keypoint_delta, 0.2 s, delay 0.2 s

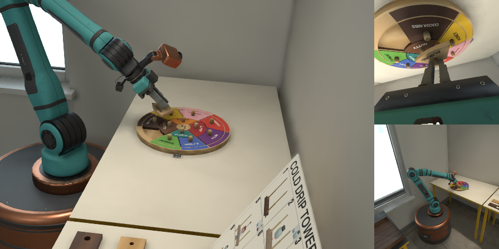R -45 598 1345, 68 73 5, 1 -7 100, 13. Base. Camera 687, 2 45 89, 100 -6 0

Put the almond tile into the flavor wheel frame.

R478521426501498516501500490 B500500500
